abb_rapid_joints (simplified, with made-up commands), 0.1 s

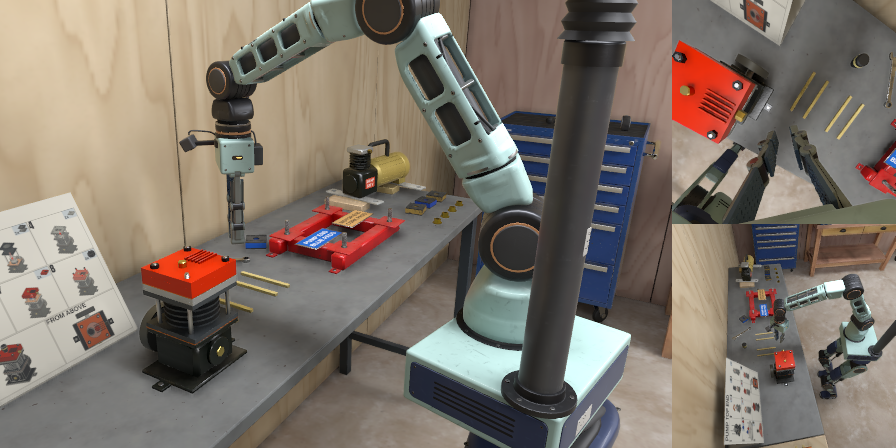R joints -25 27 -18 90 10 63 125, 540 106 213, 1 1 -100, 85 -52 0, 23. Torso joints 396. Base. Camera -294 757 605, 62 -70 -34, -74 -67 2
MoveAbsJ [-25.0,27.2,-18.4,90.4,9.9,63.4,125.5], v10, fine, tool0;
g_MoveTo 23.2;
Set_torso [395.9];
Set_base [0.0,0.0,0.0];

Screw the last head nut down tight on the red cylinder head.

MoveAbsJ [-20.8,28.4,-18.9,93.2,10.6,59.6,120.0], v300, fine, tool0;
g_MoveTo 23.7;
Set_base [-0.2,-0.1,0.0];
